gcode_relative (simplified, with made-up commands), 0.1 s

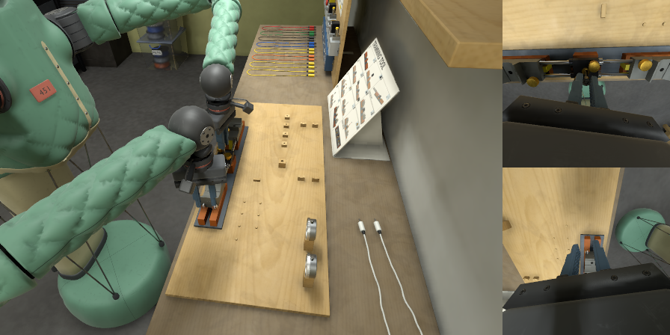R 668 -265 162, 0 0 -100, -96 -27 -1, 25. L 647 7 124, 0 -1 -100, -24 -97 1, 14. Base. Camera 866 -743 720, -13 73 -67, 99 15 -3

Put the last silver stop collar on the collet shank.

T2 G91 G1 X0.1 Y0.1 Z-2.6 A0.0 B0.0 C-5.5 S6.2
